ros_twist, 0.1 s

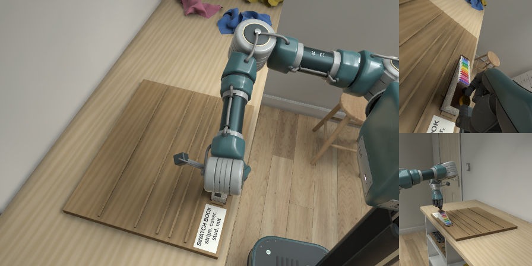R 407 38 87, 0 0 -100, -22 -98 0, 8, tips 17 30 107, 18 63 108, 6 44 74, -10 40 66, -21 40 59. Base. Camera 442 506 815, 6 -65 -75, -98 -17 7

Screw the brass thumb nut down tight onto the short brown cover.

twist: {linear: {x: 0.000, y: 0.000, z: 0.000}, angular: {x: 0.00, y: -0.01, z: -1.74}}
gripper: {position: 0.007}
thumb: {thumb_x: 0.009, thumb_y: 0.034, thumb_z: -0.008}
index: {index_x: 0.011, index_y: -0.005, index_z: -0.016}
middle: {middle_x: 0.000, middle_y: 0.000, middle_z: 0.000}
ring: {ring_x: 0.000, ring_y: 0.000, ring_z: 0.000}
little: {little_x: 0.000, little_y: 0.000, little_z: 0.000}
cmd_vel: {linear: {x: 0.000, y: 0.000}, angular: {z: 0.00}}
